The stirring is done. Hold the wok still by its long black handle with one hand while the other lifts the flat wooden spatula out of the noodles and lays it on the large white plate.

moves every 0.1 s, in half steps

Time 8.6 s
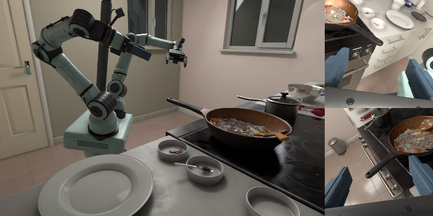C518 R486510438584541534531515406094e380508462 L521526530494537407401484500094e450497582

R500500500500500500460 L500500500500500500476
R501502499500500500460 L499500499501502499500
R506502497497500500464 L499502496501502496500
R517508489490498501500 L497506489503508489500
R533516479483496503500 L494512480506514480500
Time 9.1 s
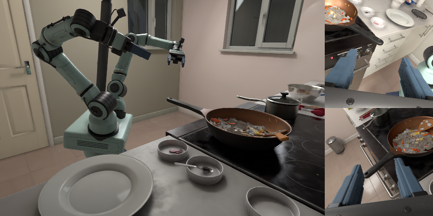C518 R487510437584542534531514406052e380507461 L520527530493538408401487502070e450497582

R545522469477494503500 L494516472510520473500
R552526465475492503500 L492518466511522469500
R555528462472492503500 L490518465511524466500
R558528462472492503500 L487518465513526465500
R558528462470492501500 L490520465513526465500
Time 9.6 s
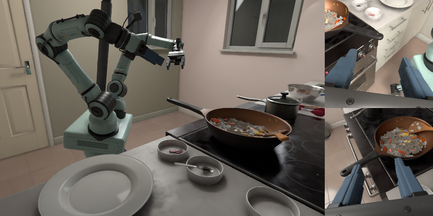C518 R499516429581551529537494407052e390502453 L518531522487549414403512521070e451497581

R558526462470492501500 L492518463513526465500
R557526460469494503500 L492518466511526466500
R557526460470494504500 L490518465513526465500
R557526460470494504500 L492518466513524465500
R558526459472492503500 L492518463513526465500
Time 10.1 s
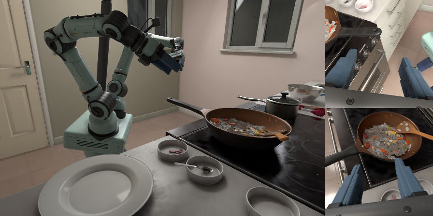C518 R513522420578559520543473414052e402498447 L516535513486561422416535542070e452496579

R557524458472492503500 L490518465511526466500
R558524459472492503500 L492518463511526466500
R557524460469494503500 L492518466511524466500
R557526460469494503500 L493516465513524465500
R557526460470492501500 L493516465513524465500
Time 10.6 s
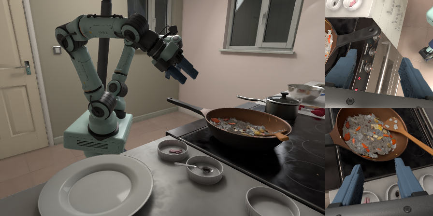C518 R526528410575565511549455425052e415495442 L514539505489572431439550561070e452496577

R558524459472492503500 L493516465513526465500
R558524459472492503500 L493518465513526465500
R557524460470494504500 L493516465513526465500
R557524460472494503500 L493516465513526465500
R555524459470492501500 L494516466511526466500
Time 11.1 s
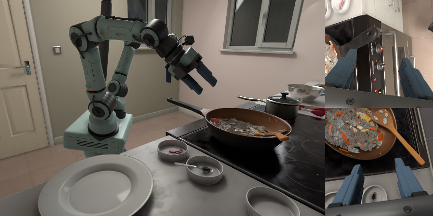C518 R539534401573568500554442440052e430495439 L513543497497580440468556577070e453495575

R557526458470492501500 L496518465511526466500
R558526459469492503500 L496518465511524466500
R559526460470494504500 L496516465513524465500
R558524462472492503500 L497516466513524465500
R557524460472492503500 L497516463511526463500
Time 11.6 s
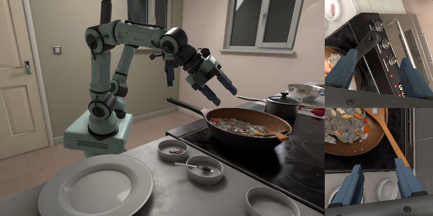C518 R552540392572569489560431459052e444496437 L512547489509585448500553585070e453495573

R557524460470492501500 L499518465511526463500
R557526460469494503500 L497520466511526466500
R557526460469494503500 L500520466511526466500
R558528462472492503500 L500522466511526466500
R558530462472492503500 L503522466513526465500
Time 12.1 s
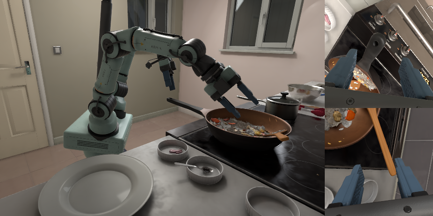C518 R565546383571567478563425479052e459501436 L512552481522585452531540586070e454495570

R554530466472492503500 L504524470511524466500
R549528470473494501500 L507524473511522469500
R538524476479496501500 L507520482508518475500
R525516486487496501500 L506512489506512483500
R513508493493498501500 L504508496
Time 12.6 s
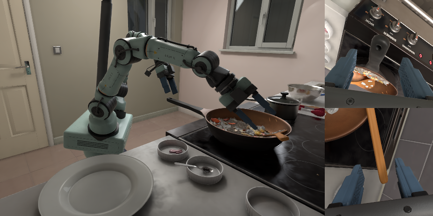C518 R574551377571564470565424495052e469507435 L513556476532583454550526582070e456495567

hold
hold
hold
R508508494 L504510493
R518516490 L510522487
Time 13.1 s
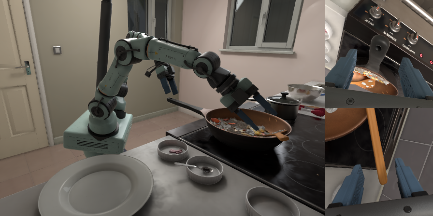C518 R575552377571563470565424495052e470507435 L514557476533583454550526582070e456495566

R534530483500502500500 L517538477
R541536479 L521546473
R542538480 L521550473
R537534480499500499494 L518544476499502499482
R530526487 L514534480
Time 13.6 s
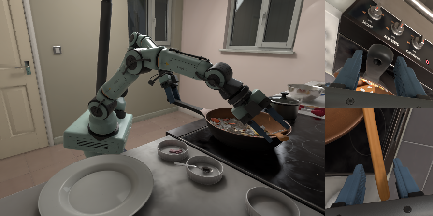C518 R584560372571563469565424495046e479516432 L518567470533582454551526582052e463497560

R521518490 L508526486
R514510494 L506516492
R507506496 L503508494
hold
L501502499
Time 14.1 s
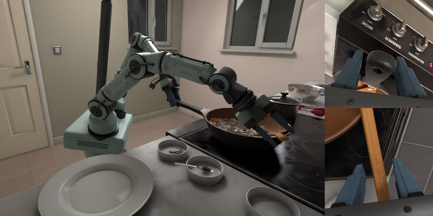C518 R586562371571563469565424495046e483520431 L519570468533582453551526582052e465498558

hold
R500500500500500500460 L500500500500500500460
R500500500500500500460 L500500500500500500460
R500500500500500500460 L500500500500500500460
R500500500500500500482 L500500500500500500490
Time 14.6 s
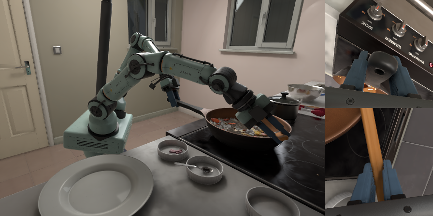C518 R586562371571563469565424495017e483520431 L519570468533582453551526582037e465498557

L500500500500500500490
L500500500500500500490
hold
hold
hold
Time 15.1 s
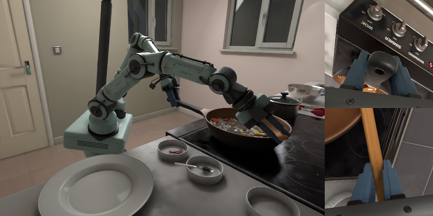C518 R586562371571563469565424496017e483520431 L519570468533582453551526582037e465498557

hold
hold
hold
hold
hold
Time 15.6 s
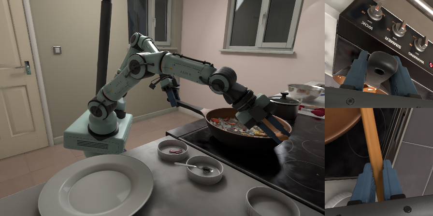C518 R586562371571563469565424496017e483520431 L519570468533582453551526582037e465498557

hold
hold
hold
hold
hold
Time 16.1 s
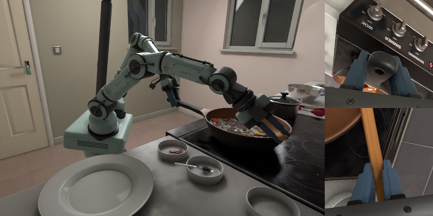C518 R586562371571563469565424496017e482520431 L519570468533582453551526582037e465498557

R500492500
R496480501501502499500
R482454501503506500500
R462432501506510500500
R435422500508520500500
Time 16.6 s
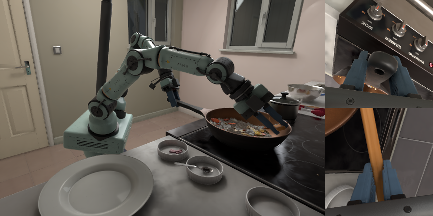C518 R582553372570563467565424491017e480516433 L519570468533582453551526582037e465498557

R411428499511528500500
R391444496513532499500
R380458493514534500500
R376474492514534500500
R373484492514534500500
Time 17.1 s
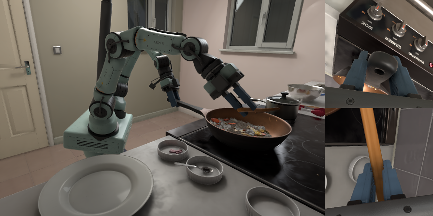C518 R557542370561567457559426468017e462502438 L519570468533582454551526582037e465498557

R373494492514534500500
R371498490514534500500
R371502490513534501500
R371504490513534501500
R371508493513534501500
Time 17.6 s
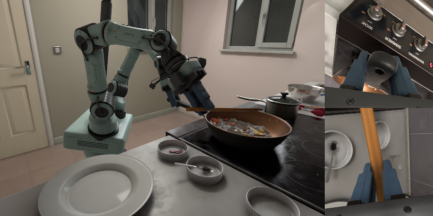C518 R528542368548572449547430446017e436497434 L519570468533582454551526582037e465498557

R371510493514534500500e404502500
R371514493513534499500
R373516492513534499500
R371518493514534500500
R373518494514534500500
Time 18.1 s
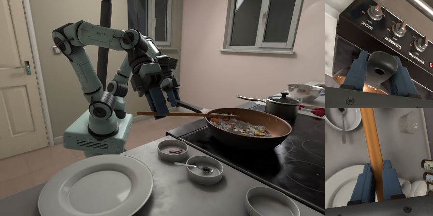C518 R498545367535577446530436429017e416497437 L519570468533582454551526582037e465498557

R373522494514534500500e431508527
R374524493514534500500e435510525
R374526493514532500500e439510527
R374528493513534501500e445510533
R374530496513534501500
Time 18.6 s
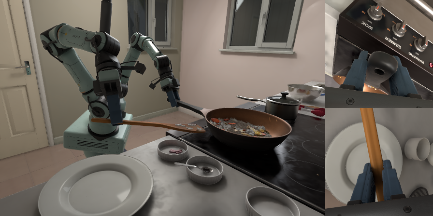C518 R469551365520582447509444417017e401499443 L519570468533582454551526582037e465498557

R376532494513534499500
R376534494513534499500
R377538496513534499500e465510530
R380544499514534500500e469510525
R384548497514532500500e473510521
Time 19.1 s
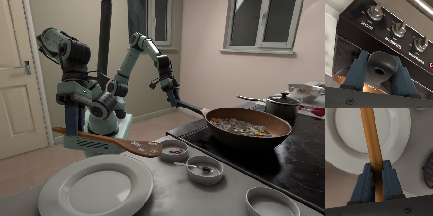C518 R441560364508587452486453413017e392501451 L519570468533582454551526582037e465498557

R393552497511528500500e479508518
R408552499508522500500e482508513
R436542499
R465528499
R486512500
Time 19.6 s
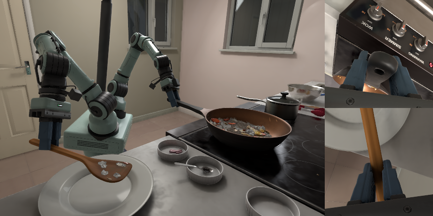C518 R425570364502590456475458413017e388503454 L519570468533582453551526582037e465498557

hold
hold
hold
R500502497
R500508497
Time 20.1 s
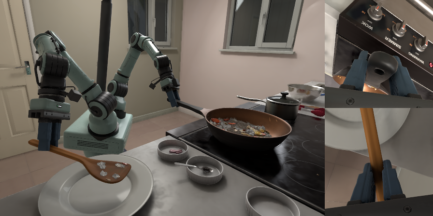C518 R425570364502590456475458413017e387503454 L519570468533582453551526582037e465498557

R500520497
R499532499
R499542499
R499546499e506500486
R499546499e506500486
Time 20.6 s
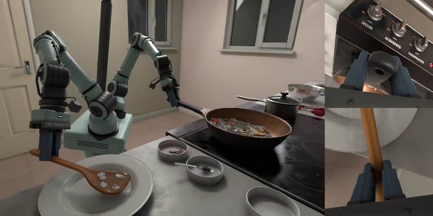C518 R425578363502590456475458413017e389503452 L519570468533582453551526582037e465498557

R500542500e507500487
R500530500e507498490
R500518500e506500494
R500506500e503500497
hold
